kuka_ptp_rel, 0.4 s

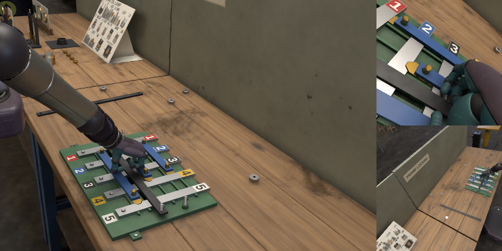R joints 87 72 49 127 23 -24 -93, 397 -153 27, 1 6 -100, 100 -1 1, 17, tips 17 24 106, 17 67 107, 7 44 74, -10 41 66, -22 39 60. Torso joints 769. Base. Camera -12 -1109 702, 48 75 -45, 86 -51 5

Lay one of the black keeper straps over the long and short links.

PTP_REL {A1 -1.83, A2 -5.80, A3 1.69, A4 2.59, A5 2.94, A6 2.29, A7 0.98}
GRIP(27.9)
SET_thumb({thumb_x 0.2, thumb_y -0.4, thumb_z -0.2})
SET_index({index_x 1.3, index_y -2.8, index_z -1.2})
